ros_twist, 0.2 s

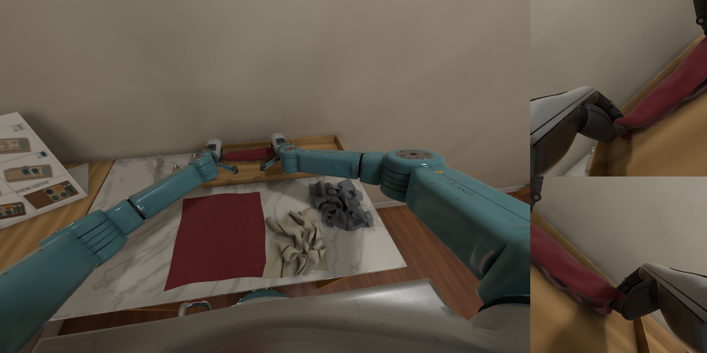R 658 -118 877, 43 0 -90, 90 1 43, 0, tips 14 44 122, 20 56 125, 4 53 123. L 657 110 877, 42 0 -91, -91 0 -42, 0, tips 15 -42 123, 20 -57 125, 5 -54 125. Base. Camera 127 -9 1401, 60 -8 -79, -13 -99 0

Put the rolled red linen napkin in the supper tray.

right_twist: {linear: {x: -0.028, y: 0.002, z: -0.021}, angular: {x: 0.01, y: -0.07, z: 0.00}}
right_gripper: {position: 0.000}
right_thumb: {thumb_x: 0.000, thumb_y: 0.000, thumb_z: 0.000}
right_index: {index_x: 0.000, index_y: 0.000, index_z: 0.000}
right_middle: {middle_x: 0.000, middle_y: 0.000, middle_z: 0.000}
left_twist: {linear: {x: -0.028, y: 0.000, z: -0.020}, angular: {x: -0.02, y: -0.11, z: 0.02}}
left_gripper: {position: 0.000}
left_thumb: {thumb_x: 0.000, thumb_y: 0.000, thumb_z: 0.000}
left_index: {index_x: 0.000, index_y: 0.000, index_z: 0.000}
left_middle: {middle_x: 0.000, middle_y: 0.000, middle_z: 0.000}
cmd_vel: {linear: {x: 0.000, y: 0.000}, angular: {z: 0.00}}
